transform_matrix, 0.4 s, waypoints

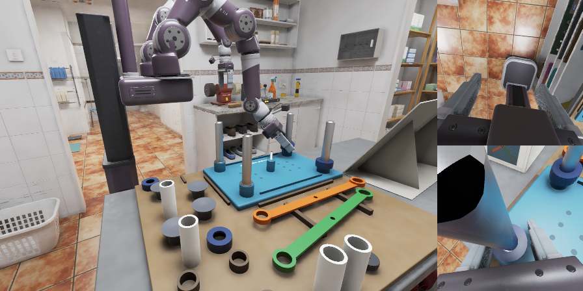R 470 -312 922, 50 -48 -72, -69 -72 0, 57. L 439 181 1136, 0 0 -100, 0 -100 0, 94. Base. Camera -109 -884 1192, 40 86 -32, 90 -43 -2
right matrix: 0.525 -0.691 0.498 0.470 -0.498 -0.723 -0.478 -0.312 0.690 0.003 -0.723 0.922; gripper: 0.057
left matrix: 1.000 0.000 -0.002 0.439 0.000 -1.000 -0.001 0.181 -0.002 0.001 -1.000 1.136; gripper: 0.094
base: 0.000 0.000 0.000

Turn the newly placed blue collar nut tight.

right matrix: 0.524 -0.692 0.497 0.472 -0.497 -0.722 -0.481 -0.302 0.692 0.005 -0.722 0.922; gripper: 0.056
left matrix: 1.000 0.000 -0.001 0.438 0.000 -1.000 0.000 0.180 -0.001 0.000 -1.000 1.137
base: 0.000 0.000 -0.001
